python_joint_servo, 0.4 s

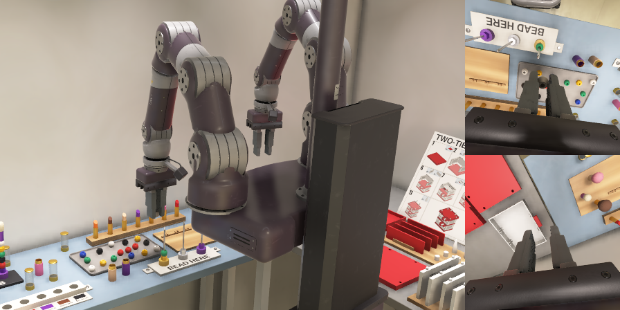R joints 24 11 39 95 0 36 0, 386 -337 241, -1 0 -100, 41 91 0, 26. L joints -20 30 30 101 0 19 13, 397 64 154, 0 0 -100, 13 99 0, 17. Torso joints 810. Base. Camera -883 1168 902, 64 -69 -33, -72 -69 5
right.servo_j([0.427, 0.185, 0.683, 1.656, 0.000, 0.624, -0.004])
right.gripper.move(0.026)
left.servo_j([-0.353, 0.523, 0.516, 1.761, 0.000, 0.338, 0.225])
left.gripper.move(0.017)
torso.move(0.810)
base.move(0.000, 0.000, 0.000)

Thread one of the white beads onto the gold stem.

right.servo_j([0.427, 0.179, 0.699, 1.645, 0.000, 0.623, -0.004])
left.servo_j([-0.404, 0.489, 0.535, 1.840, -0.002, 0.275, 0.260])
left.gripper.move(0.011)
torso.move(0.811)
